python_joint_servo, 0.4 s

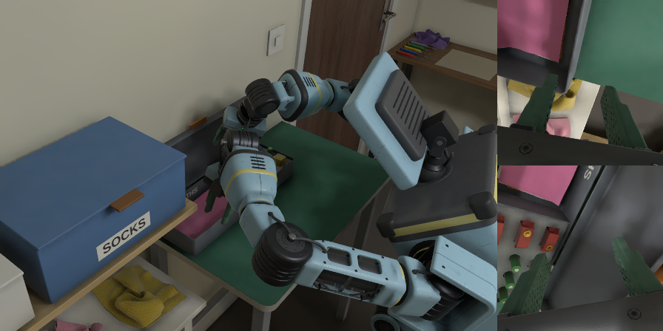R joints 152 -2 -95 52 87 -90 -64, 683 -2 203, 47 -12 -88, 80 48 36, 63. L joints 144 29 -91 83 89 -100 -50, 620 190 123, 19 17 -97, -96 23 -15, 44. Torso joints 244. Base. Camera 201 1046 966, 30 -75 -59, -91 -41 6
right.servo_j([2.648, -0.040, -1.659, 0.912, 1.513, -1.566, -1.114])
right.gripper.move(0.063)
left.servo_j([2.514, 0.506, -1.595, 1.454, 1.562, -1.744, -0.871])
left.gripper.move(0.044)
torso.move(0.244)
base.move(0.000, 0.000, 0.000)

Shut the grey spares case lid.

right.servo_j([2.705, -0.035, -1.699, 0.930, 1.482, -1.521, -1.379])
right.gripper.move(0.076)
left.servo_j([2.536, 0.614, -1.553, 1.643, 1.631, -1.809, -0.785])
left.gripper.move(0.055)
